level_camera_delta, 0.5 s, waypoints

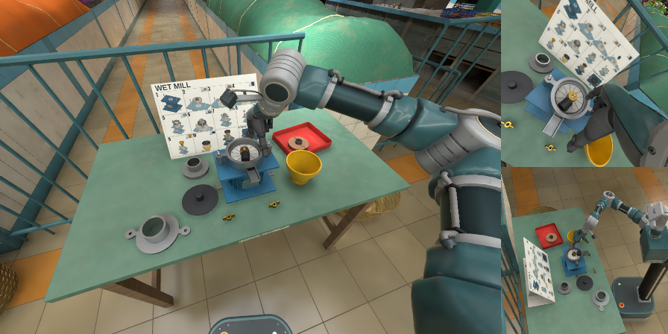R 20 345 410, 6 99 -13, -33 14 93, 66, tips 16 -10 124, 15 97 125, 6 44 74, -10 40 66, -22 39 60. Base. Head -3 47. Camera 570, 0 74 67, 100 0 0

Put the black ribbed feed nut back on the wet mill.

R492506502515466495474t499516501i499476500m500499499r500500500l501499499 B500500500 E500500
